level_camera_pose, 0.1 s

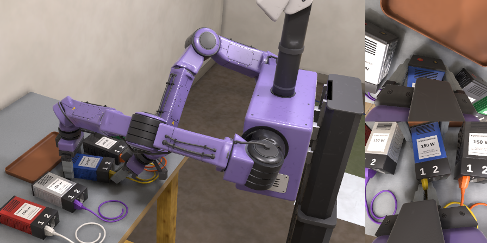R -166 942 1109, -64 76 11, 16 0 99, 12. L -310 944 1154, 0 100 0, 16 0 99, 79. Camera 964, 2 55 84, 100 -4 0
R459736527436576511516500599012 L422736539500600500516500599079

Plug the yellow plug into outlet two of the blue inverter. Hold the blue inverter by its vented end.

R464736526436576511516500599000 L422736539500600500517500599069
